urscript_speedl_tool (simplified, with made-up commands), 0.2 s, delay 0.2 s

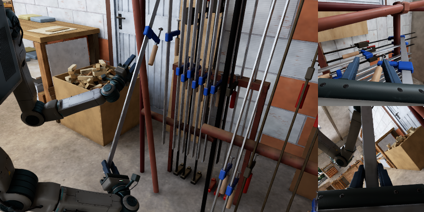R -189 673 761, -48 -21 85, 64 58 50, 29. L -113 347 1143, 45 -52 72, -11 -84 -53, 51. Camera 1406, 2 46 89, 100 -3 0

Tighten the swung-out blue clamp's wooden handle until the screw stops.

right: speedl(in_tool([0.000, 0.000, 0.000, 0.00, 0.00, 0.00]), a=5)
right: rq_move(254)
left: speedl(in_tool([-0.091, -0.032, -0.021, -0.39, 0.10, -1.06]), a=5)
left: rq_move(137)
